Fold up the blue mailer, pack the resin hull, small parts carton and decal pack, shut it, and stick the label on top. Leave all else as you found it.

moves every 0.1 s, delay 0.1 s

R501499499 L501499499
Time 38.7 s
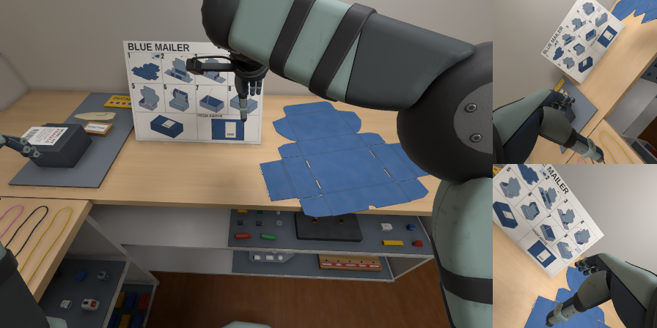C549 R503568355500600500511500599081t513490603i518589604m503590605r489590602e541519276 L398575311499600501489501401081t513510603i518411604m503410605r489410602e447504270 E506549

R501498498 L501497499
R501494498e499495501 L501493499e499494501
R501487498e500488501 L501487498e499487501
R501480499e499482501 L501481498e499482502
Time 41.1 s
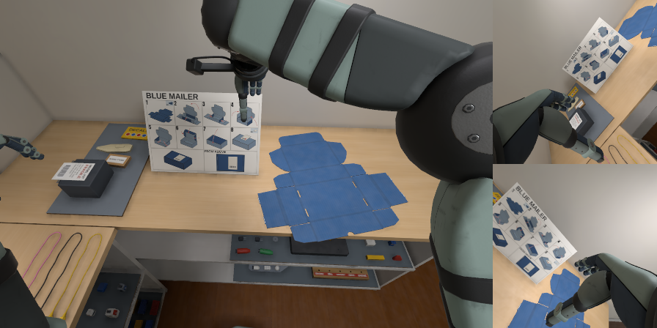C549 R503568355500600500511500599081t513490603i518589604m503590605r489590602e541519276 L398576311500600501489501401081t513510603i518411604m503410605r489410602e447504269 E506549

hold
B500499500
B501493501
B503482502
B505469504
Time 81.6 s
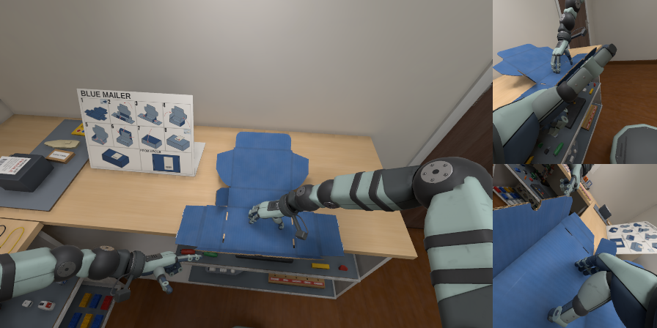C549 R519666332498600501403498525081t513493603i518589604m503590605r489590602e579566296 L457663289542583462430502428048t603484535i520382585m505466554r492468550e378578256 E506549

L501497509
L501495510
L502490517499503504500
Rm503494502 L504484524498505508500i500501500
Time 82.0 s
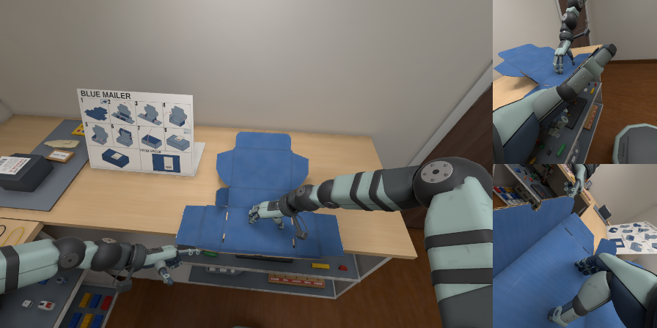C549 R519666332498600501403498525081t513493603i518589604m503590605r489590602e579566296 L457661293540583461429501429047t603484535i520383585m505466554r492468550e379578258 E506549

L510481528498507510500i501500500e511498528
Rt501500500 L516481526498508511500i501499499
L524482518499508512500
L530484511499508513500
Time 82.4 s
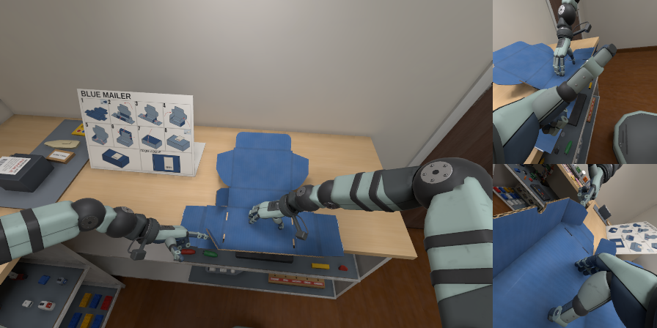C549 R519666332498600501403497525081t513494603i518589604m504589606r489590602e579566295 L461654304523586455423488437046t603484535i520385587m505466554r492468550e383577269 E506549

Rm502495501 L534489501499509513500
L532495494500508512500
L520498494500505507500
L504499497500501502500
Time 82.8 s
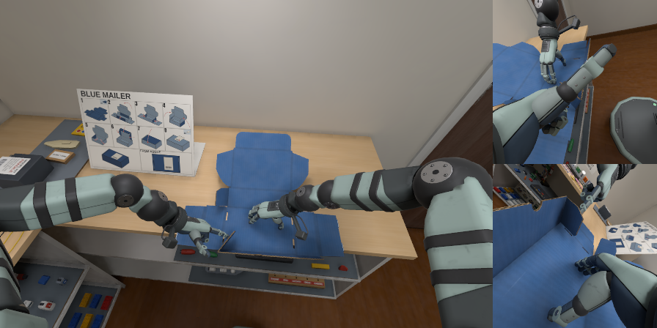C549 R519666331498600501403498525081t514493603i518589604m504589605r489590602e579566295 L473651304502588453420474446047t603484535i520384586m505466554r492468550e394574286 E506549

Rm502495501 L483502501500496494500i501500500
L465506503501492487500i501501501
L456507495501491486500
Rt500500501 L458506486502493489500
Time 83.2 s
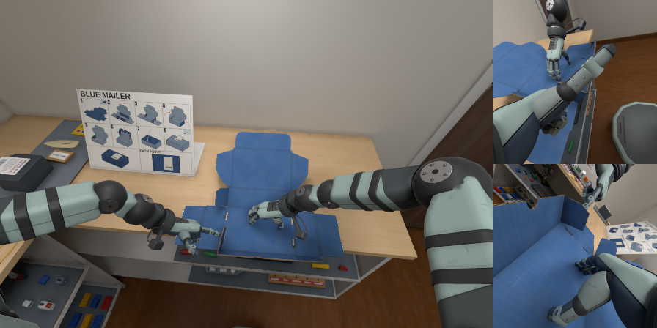C549 R519666331498600501403498525081t514494603i518589604m503589605r489590602e578566295 L465652305515588454422483440047t603484535i521384586m505466554r492468550e389575279 E506549

L465506483504494493500i500501501
L473507485508494495500
Rm502496501 L481510489512493496500
L487513493515491497500
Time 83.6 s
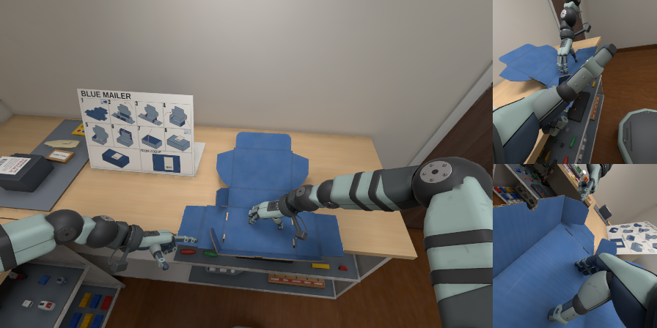C549 R519666331498600501403498525081t513494603i518589604m503589605r489590602e579566296 L451655299529589464426496432046t603484535i521385587m505466554r492468550e379575259 E506549

Rm502496501 L491515495517491498500
L491515495518491498500
Rm502497501 L491514495518491498500
L491514496518490498500
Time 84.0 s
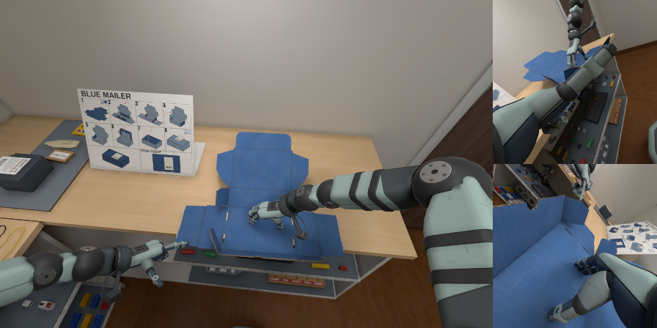C549 R519666332499600501403498525081t513494604i518589604m503589605r489590602e579566296 L447662299535593491436517425046t603484535i521385587m505466554r492468550e376576247 E506549

L491515496518490497500
L491515496518491497500
L491515496518491498500
L490516496518491498500e509529525
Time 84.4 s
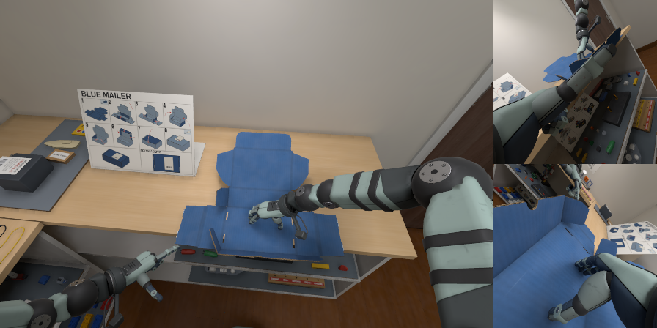C549 R519666332499600501403498525081t513494604i518589604m503589605r489590602e579566296 L443669298538590519447538424046t603484535i521385587m505466554r492468550e377578248 E506549

Rm503497502 L490518498516492498500e514539525
L491521500514493498500
L493529505509495499500
L494533508
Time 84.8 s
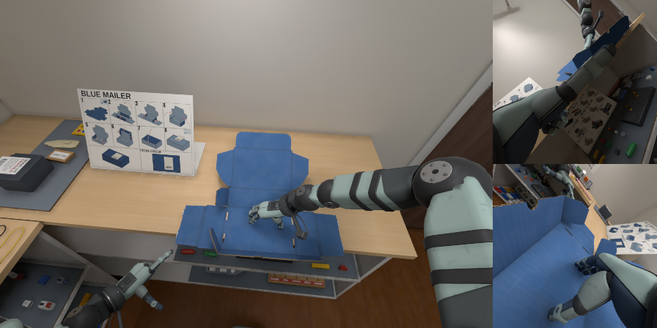C549 R519666332498600501403498525081t513494604i518589604m504590606r489590602e579566296 L439677298538583541457555429046t603484535i521385587m505466554r492468550e382593258 E506549

Rm502497501 L496523507502499500500e511523503
hold
hold
hold
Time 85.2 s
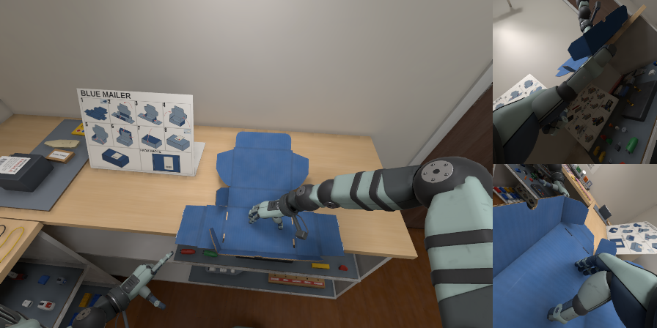C549 R519666332498600501403498525081t513494604i518589604m504589606r489590602e579566296 L437685300538582544458557430046t603484535i521385587m505466554r492468550e387603261 E506549

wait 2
L500500500
hold
Rm501498500 L500500500
hold
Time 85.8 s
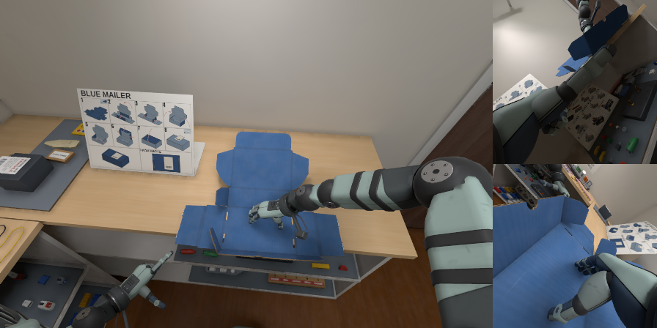C549 R519666332498600501403498525081t513494604i518589604m504589606r489590602e579566296 L437685300537582544458557429046t603484535i521385587m505466554r492468550e387603261 E506549

hold
hold
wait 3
Rt500500499
hold
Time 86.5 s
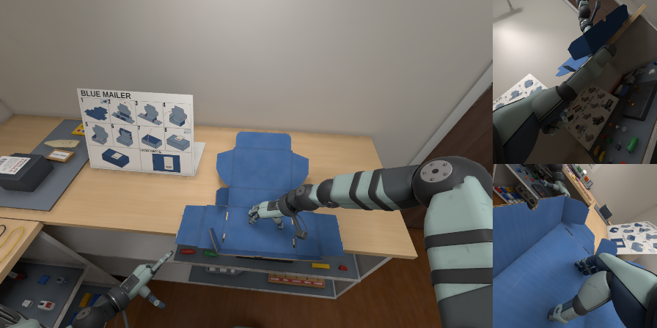C549 R519666332499600501403499525081t513494604i518589604m503590605r489590602e579566296 L437685300537582544458557429046t603484535i521385587m505466554r492468550e387603261 E506549

Rm502498502
hold
hold
hold
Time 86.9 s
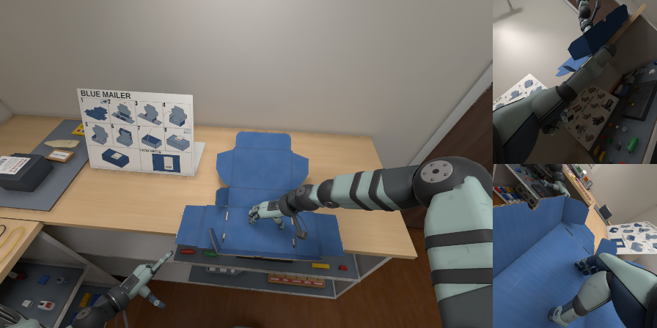C549 R519666332498600501403498525081t513494603i518589604m503590605r489590602e579566296 L437685301537582544458557429046t603484535i521385587m505466554r492468550e387603261 E506549

hold
hold
hold
Rm502497501
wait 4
Rt501500500m501497501
hold
L504499505
L510499513
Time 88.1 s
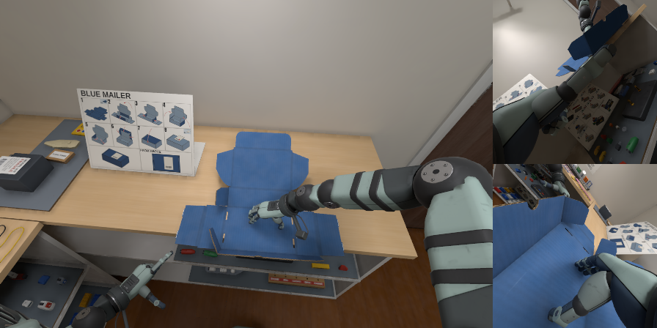C549 R519666332498600501403498525081t513494602i518589604m503590605r489590602e579566296 L437685301537582544458557429046t603484535i521385587m505466554r492468550e387603261 E506549

L514499520
L514500522
L509490517498504499500
L503475508494510496500
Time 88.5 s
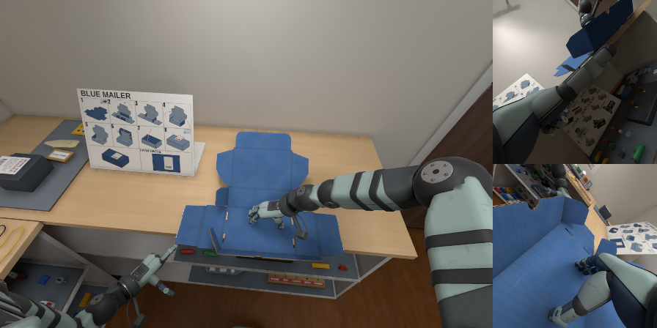C549 R519666332498600501403498524081t513494602i518589604m503590605r489590602e579566296 L442685309538582543457557430046t603484535i521385587m505466554r492468550e388603264 E506549

L500466504491513495500
L502466504490515495500
L509471506489516495500
L517478507489515495500
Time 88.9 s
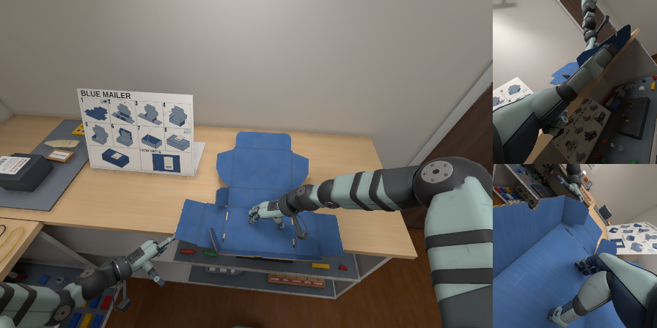C549 R519666332498600501403498524081t513494602i518589604m503590605r489590602e579566296 L443672311549583525447551432046t603484535i521386588m505466554r492468550e382588263 E506549

L523482509489515496500i501499499
L526486509489515498500
L528491510492516502500e509497521
L529497512495516507500
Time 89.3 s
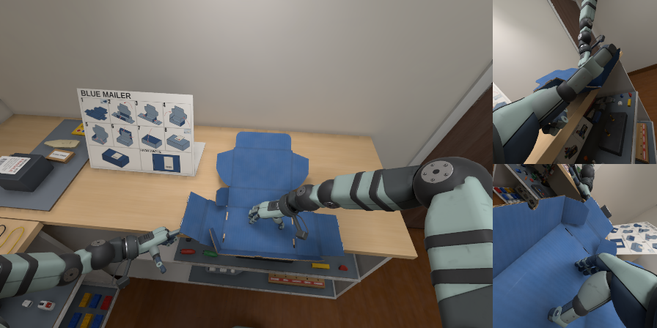C549 R519666332498600501403498524081t513493602i518589604m503590605r489590602e579566296 L453665314555583499435543438046t603484535i520386588m505466554r492468550e382582266 E506549

Rm502497501 L526498513498515510500
Rm502497502 L520495511500515511500
L515491509502515512500
L511489508503514512500
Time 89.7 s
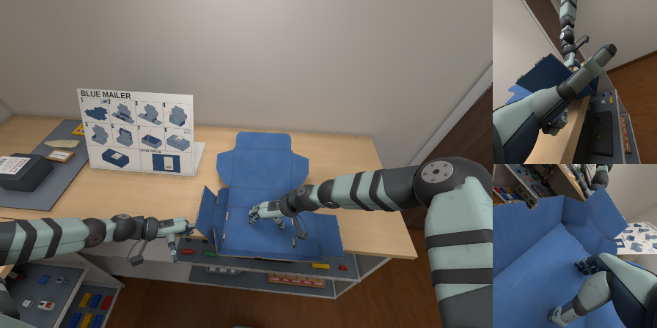C549 R519666331498600501403498524081t514493602i518589604m504590605r489590602e579566295 L461664318542590487417531453046t603484535i520386588m505466554r492468550e387579276 E506549

Rt500499501 L512488506502512513500
Rt499498501 L514489504501509515500
L517489502501506517500
L519489499501504519500
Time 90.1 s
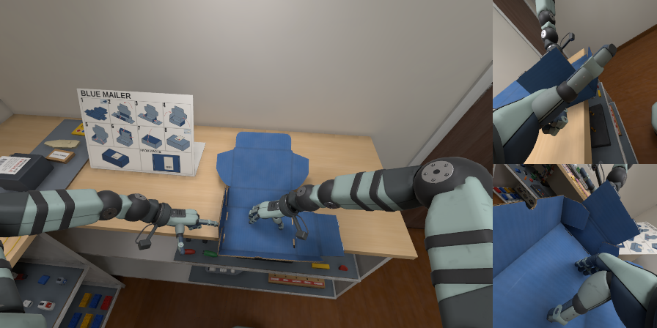C549 R519666331498600501403498525081t513492603i518589604m504589606r489590602e579566295 L466660321521597484407515468046t603484535i521386589m505466554r492468550e393572284 E506549

Rt500501500m502498501 L515492498501502515500
hold
L499502499500500497500
Rm501497500 L490506499500500488500
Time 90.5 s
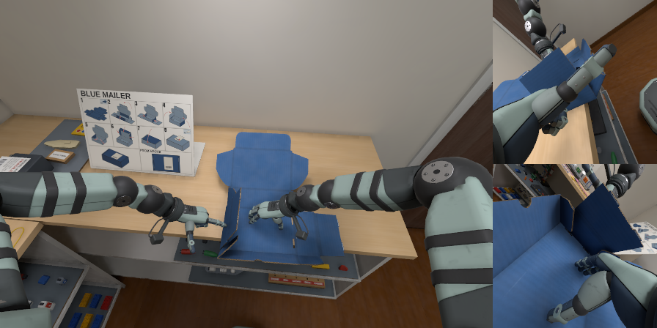C549 R519666331498600501403498525081t513492603i518589604m504590606r489590602e579566295 L469657321505599485405500470045t603484535i519388590m505466554r492468550e398565290 E506549

Rt500501500 L486510498500497484500
L485511496499494484500
Rt500502500 L487511494499491485500
L489512493498488486500
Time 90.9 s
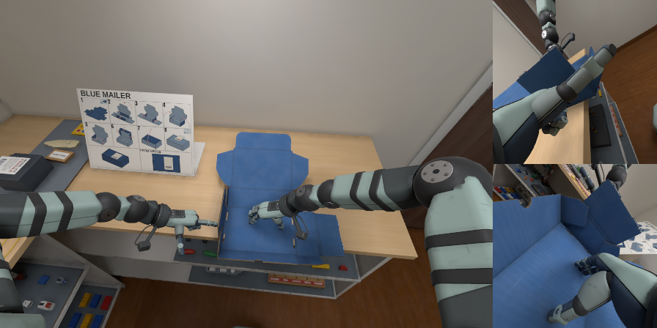C549 R519666331498600501403498525081t513492603i518589604m503590605r489590602e579566295 L464661320527595485409521464046t603484535i521386588m505466554r492468550e393572284 E506549

L488511488497486488500
Rm501497502 L482508483497486488500
L478503476498487488500
L476497472499489490500
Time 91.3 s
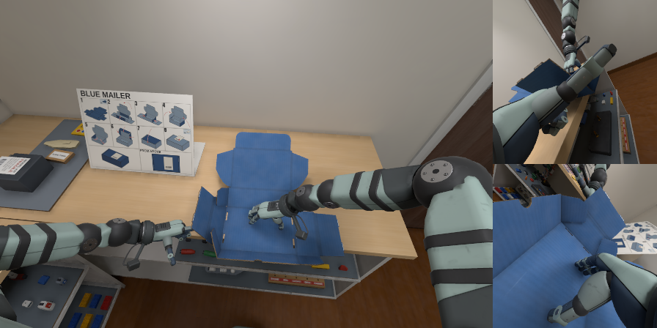C549 R519666331499600501403498524081t513493603i518589604m503590605r489590602e579566296 L458665314547587489423535447046t603484535i521385588m505466554r492468550e386579274 E506549

R502498496 L480484471499493494500
R502485496 L488469475500498499500
R503472497t500498500m501497501 L499460483502502503500
R507465498t500496500m500501499 L506458492504505507500
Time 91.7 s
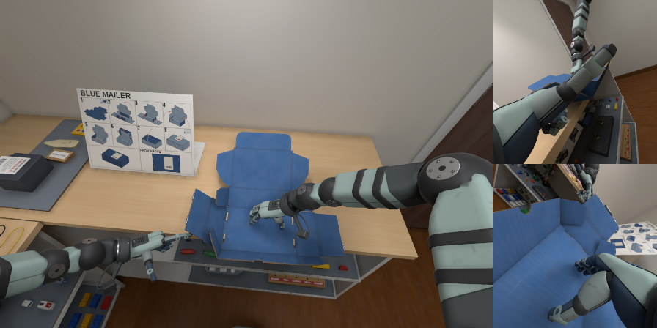C549 R519662330499600500403499524081t513494603i518589604m504588606r489590602e579563295 L451656303553584492430539441046t603484535i521385587m505466554r492468550e379577256 E506549

R517466495m499502499 L511461502505507510500
R528466493 L514465511507508513500
R536469493e529476479 L516467516508508515500
R540473493500501501500 L517467517509508515500
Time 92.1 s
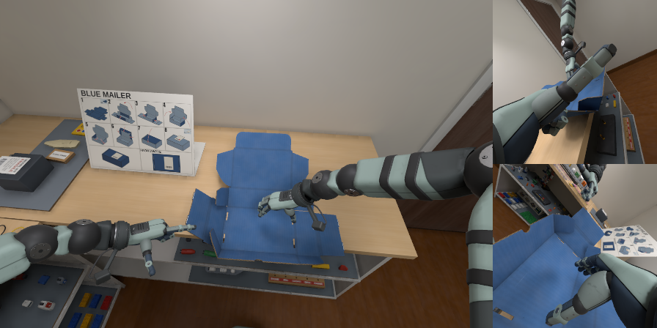C549 R528647329500600500403500524081t513490603i518589604m503589606r489590602e586551290 L455641306539592496419532451046t603484535i521385587m505466554r492468550e376576246 E506549

R541482495501502502500 L517467516509508515500
R543491498502503504500 L517467516509508515500
R546502501502505505500 L513475512506506511500
R549511505503506506500 L507488506503503505500
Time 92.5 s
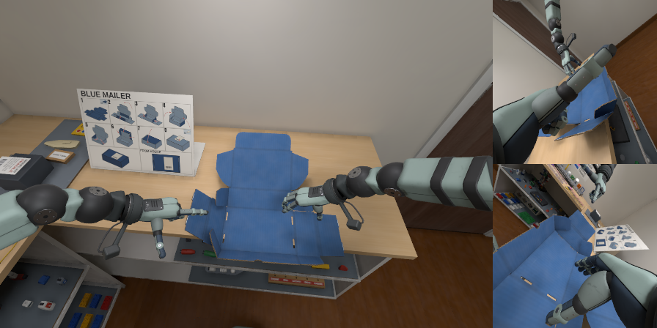C549 R545641327495600502404495528081t513490603i518589604m503589605r489590602e599546280 L460627314518598505408519464046t603484535i521385587m505466554r492468550e378570257 E506549

R549516506503506507500
R549517506503507508500
R548517506503507508500
R548518507504507508500
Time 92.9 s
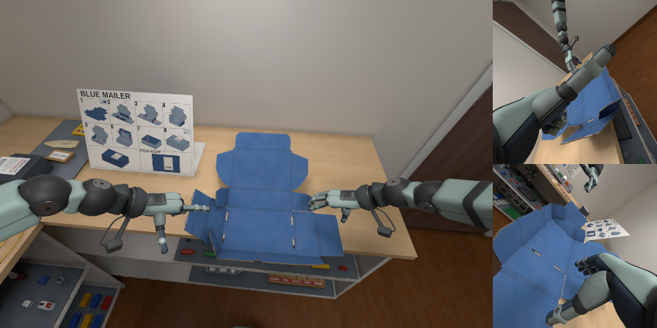C549 R565648330485599507408484537081t513490603i518589604m503589605r489590602e610554272 L461626314516598506408517466046t603484535i521385587m505466554r492468550e379568260 E506549

R548518507504507508500
R548518507503507507500 L500500499
R535513505503505505500
R517506501
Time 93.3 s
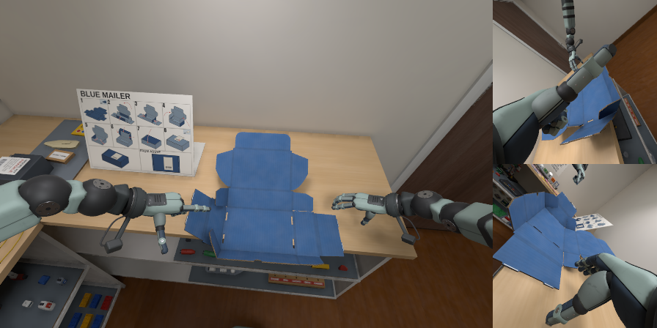C549 R585656333476596514415472544081t513490603i518589604m503589605r489590602e616567267 L461626314516598506408517466046t603484535i521385587m505466554r492468550e379568260 E506549

hold
R499498499500500500500
R499499499
Rt503501501i500502499m500499500r500499500
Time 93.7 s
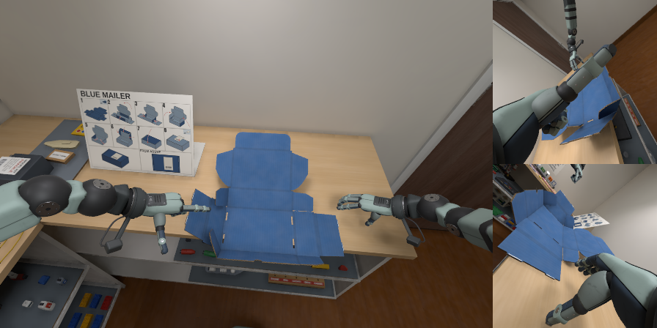C549 R587656334475596515416471545081t513490603i518589604m503589605r489590602e617570266 L461626314516598506408517466046t603484535i521385587m505466554r492468550e379568260 E506549

Rt515498500i501507497m500488501r500492501
Rt515498499i502506497m500486501r499486503
Rt515498498i502507496m499488501r497486502
Rt515499497i502507496m499486499r497485501
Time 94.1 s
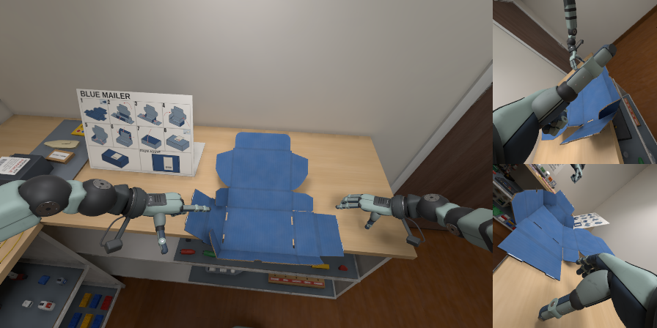C549 R587657334475596515416471545081t526488603i519595602m503578606r489580604e617570266 L461626314516598506408517466046t603484535i521385587m505466554r492468550e379568260 E506549

Rt513500497i501510494m500486498r499486500
Rt511500498i501511493m501486498r501486499
Rt510501498i501510493m501487497r502486498
Rt510501497i501510492m501487495r502487497
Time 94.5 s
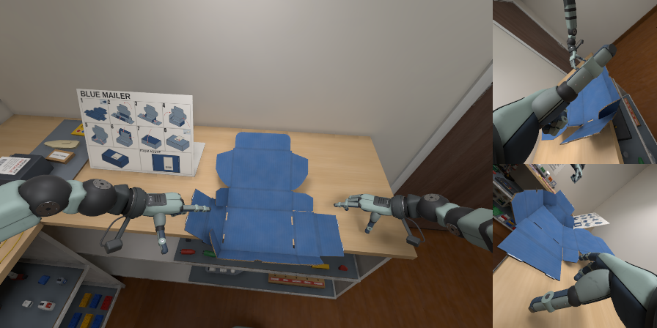C549 R587656334475596515416471545081t542488599i521606595m503562605r487562604e617570266 L461626314516598506408517466046t603484535i521385587m505466554r492468550e379568260 E506549

Rt513501495i501508493m501488495r502487496
Rt514501494m500488494r501487495
Rt513502493m500489493r501488494
Rt513503493i500501499m500489493r501488494
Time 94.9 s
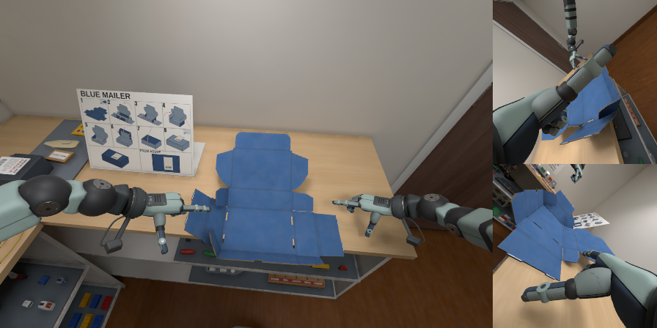C549 R587656334475596515416471545079t557489594i522615587m504546598r489546599e617570266 L461626314516598506408517466046t603484535i521385587m505466554r492468550e379568260 E506549

Rt511502493m500490492r502489493 Lt500501503i500503503m500501503r500501502
R499503501t509502495m500491492r502490492 L512496504499503502500t490512528i496531517m499490535r499495533e507496520
R498507505t509502493m500492491r502491492 L531492512498508505500t471520549i496527517m499448551r497461552
R497511508t510503493m500492491r502491491 L546494518498511506500t446522556i497519510m498445543r496441546
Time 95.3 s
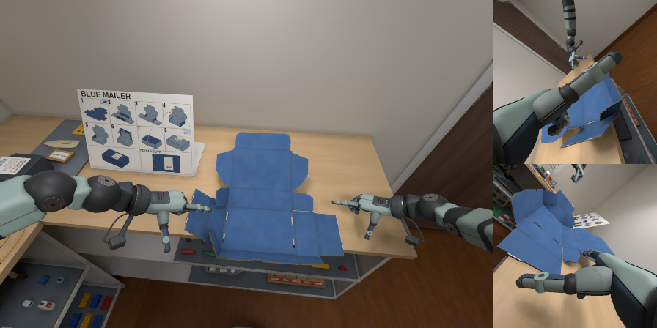C549 R587657335475596515416471545070t570492586i522616587m504534588r492532590e617571267 L465625316514599505406515469046t599492550i519400599m505467574r493471568e380568263 E506549

R498513509t510504492m501493490r501492491 L550500519499510506500t425515543m499454517r496451522
R498512508t508503493m501494490r501493490 L549508516499508505500t436506523m500481501r501472501
R496510507t509504490m500495490r500493490 L548513513499507505500m500493500r501489498
R496510506t509504489m500497492r500496491 L546517513500506504500
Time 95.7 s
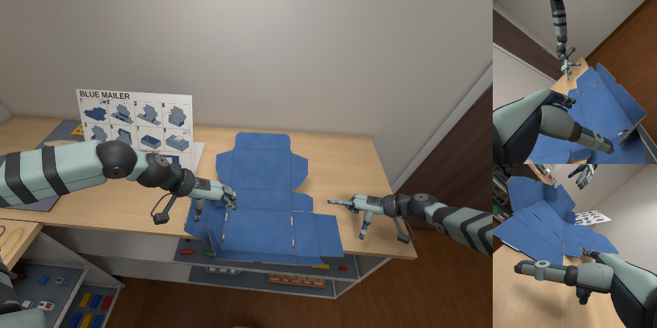C549 R585663338475596515415471545062t582496576i522616587m505525576r493522578e613576270 L485627323506600501402506482081t522511603i517414605m503412606r488414603e395560286 E506549

R496511506t508504490m500499494r500498493 L544519513500506504500t495500500r501497499
R496511507t505503493m500501495r500500495 L537523512500505503500
R496511508t505503493m500501496r500500496 L528529509500503502500e534517520
R496511507t505504492m500501496r500501496 L515535505e521523512
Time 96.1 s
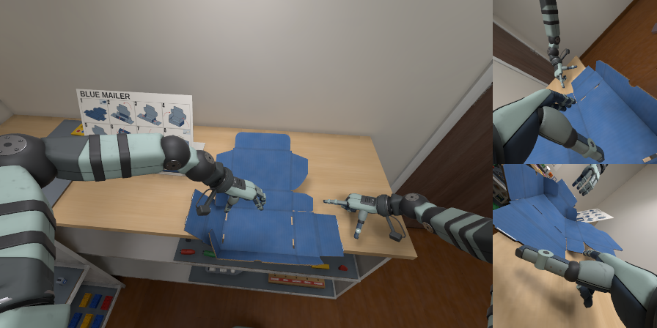C549 R584668341475596515415471545057t591501565i522616587m505524568r493520569e610582273 L502636328501600500400501490081t513510603i517414605m503411606r490410602e416560302 E506549

R495511507t505504493m500502497r500501496 L506540501501501500500e515527508
R495510507t505505491m500502497r500501496 L502543500
R496510507t505505490m500502497r500501496 L502543500501500500500
R497509504t505506488m500502497r500501496 L501538500
